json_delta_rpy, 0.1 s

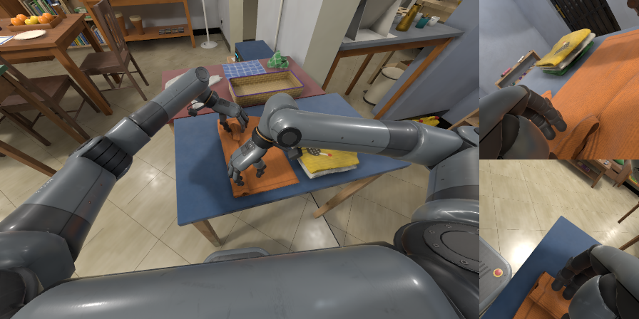R 358 -63 59, -5 -17 -98, -15 98 -16, 41, tips 16 18 123, 26 76 125, 6 75 125, -15 76 121. L 608 -40 27, -5 -22 -97, 22 95 -22, 42, tips 16 -17 124, 26 -76 125, 6 -76 124, -15 -76 121. Camera 122 -8 499, 57 -6 -82, -10 -99 0

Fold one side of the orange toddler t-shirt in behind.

{"left": {"position": {"x": -0.2, "y": -0.1, "z": 1.3}, "rotation": {"roll": -0.8, "pitch": 0.1, "yaw": 1.3}, "grip": 0.45}}
